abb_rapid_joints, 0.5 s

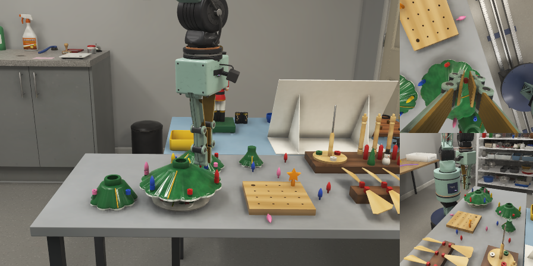R joints 13 25 121 0 32 69, 635 -139 159, 2 -1 -100, -99 -14 -2, 11. Torso joints 16. Base. Camera -134 -677 513, 78 55 -30, 58 -81 1
MoveAbsJ [12.9,25.0,121.4,-0.1,32.3,69.0], vmax, fine, tool0;
g_MoveTo 10.5;
Set_torso [15.6];
Set_base [0.0,0.0,0.0];

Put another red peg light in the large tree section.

MoveAbsJ [13.3,24.0,125.1,-0.6,30.8,76.1], vmax, fine, tool0;
g_MoveTo 0.0;
